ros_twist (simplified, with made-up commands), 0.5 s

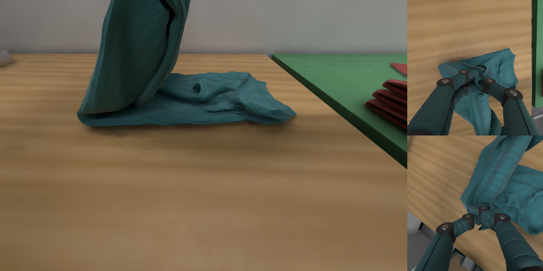R 397 68 216, 17 37 -92, 48 -84 -25, 0, tips 0 3 142, 12 -5 143, -12 16 145. L 597 72 216, 7 -17 -98, -27 -95 15, 0, tips 0 11 145, 12 -1 146, -12 -2 146. Base. Head 0 42. Camera 185 -1 160, 74 0 -67, 0 -100 0

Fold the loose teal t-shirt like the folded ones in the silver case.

right_twist: {linear: {x: 0.000, y: 0.000, z: 0.000}, angular: {x: 0.00, y: 0.00, z: 0.00}}
right_gripper: {position: 0.000}
right_thumb: {thumb_x: 0.000, thumb_y: 0.000, thumb_z: 0.000}
right_index: {index_x: 0.000, index_y: 0.000, index_z: 0.000}
right_middle: {middle_x: 0.000, middle_y: 0.000, middle_z: 0.000}
left_twist: {linear: {x: 0.000, y: 0.000, z: 0.000}, angular: {x: 0.00, y: 0.00, z: 0.00}}
left_gripper: {position: 0.000}
left_thumb: {thumb_x: 0.000, thumb_y: 0.000, thumb_z: 0.000}
left_index: {index_x: 0.000, index_y: 0.000, index_z: 0.000}
left_middle: {middle_x: 0.000, middle_y: 0.000, middle_z: 0.000}
cmd_vel: {linear: {x: 0.000, y: -0.026}, angular: {z: 0.000}}
head: {pan: 0.00, tilt: 0.00}
